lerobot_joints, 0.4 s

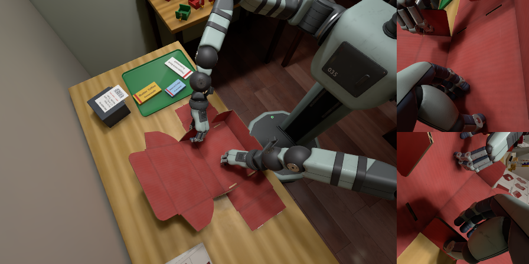R joints 113 43 50 94 22 -11 -127, 595 -179 69, 50 -12 -86, 10 99 -8, 23, tips 13 22 104, 17 58 105, 3 57 105, -10 57 102. L joints 104 18 58 94 27 4 -66, 524 -17 15, 2 1 -100, -59 80 -1, 38, tips 13 -14 104, 18 -64 105, 4 -64 105, -11 -69 102. Torso joints 680. Base. Camera 731 77 759, -20 -33 -92, -82 57 -3
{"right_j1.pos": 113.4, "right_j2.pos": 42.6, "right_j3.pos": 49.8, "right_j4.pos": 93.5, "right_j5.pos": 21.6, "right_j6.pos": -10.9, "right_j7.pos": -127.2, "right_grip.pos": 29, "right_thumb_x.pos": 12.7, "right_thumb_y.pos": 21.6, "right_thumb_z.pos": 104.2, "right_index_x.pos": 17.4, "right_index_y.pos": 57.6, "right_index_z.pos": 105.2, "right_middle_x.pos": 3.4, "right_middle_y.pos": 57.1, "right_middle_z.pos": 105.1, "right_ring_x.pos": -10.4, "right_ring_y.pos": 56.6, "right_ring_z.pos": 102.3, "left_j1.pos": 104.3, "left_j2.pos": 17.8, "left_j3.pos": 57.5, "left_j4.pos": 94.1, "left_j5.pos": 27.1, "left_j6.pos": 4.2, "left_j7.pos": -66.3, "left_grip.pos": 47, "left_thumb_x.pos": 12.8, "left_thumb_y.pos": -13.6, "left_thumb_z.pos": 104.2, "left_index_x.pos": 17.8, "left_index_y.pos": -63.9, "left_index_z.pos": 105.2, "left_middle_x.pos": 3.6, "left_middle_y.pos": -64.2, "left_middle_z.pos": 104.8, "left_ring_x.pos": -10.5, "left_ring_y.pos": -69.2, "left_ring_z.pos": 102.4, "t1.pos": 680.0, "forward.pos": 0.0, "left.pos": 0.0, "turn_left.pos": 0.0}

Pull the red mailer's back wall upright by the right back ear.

{"right_j1.pos": 116.0, "right_j2.pos": 31.4, "right_j3.pos": 48.2, "right_j4.pos": 90.9, "right_j5.pos": 31.7, "right_j6.pos": -6.8, "right_j7.pos": -120.5, "right_grip.pos": 15, "right_thumb_x.pos": 12.8, "right_thumb_y.pos": 25.5, "right_thumb_z.pos": 104.1, "right_index_x.pos": 17.4, "right_index_y.pos": 50.2, "right_index_z.pos": 105.3, "right_middle_x.pos": 3.4, "right_middle_y.pos": 49.2, "right_middle_z.pos": 105.2, "right_ring_x.pos": -10.4, "right_ring_y.pos": 50.3, "right_ring_z.pos": 102.3, "left_j1.pos": 103.3, "left_j2.pos": 17.9, "left_j3.pos": 57.0, "left_j4.pos": 93.9, "left_j5.pos": 26.4, "left_j6.pos": 4.8, "left_j7.pos": -67.0, "left_grip.pos": 46, "left_thumb_x.pos": 12.9, "left_thumb_y.pos": -15.6, "left_thumb_z.pos": 103.7, "left_index_x.pos": 17.9, "left_index_y.pos": -64.6, "left_index_z.pos": 104.7, "left_middle_x.pos": 3.6, "left_middle_y.pos": -66.2, "left_middle_z.pos": 104.8, "left_ring_x.pos": -10.5, "left_ring_y.pos": -69.0, "left_ring_z.pos": 102.4, "t1.pos": 679.3, "forward.pos": 0.1, "left.pos": 0.0, "turn_left.pos": 0.0}
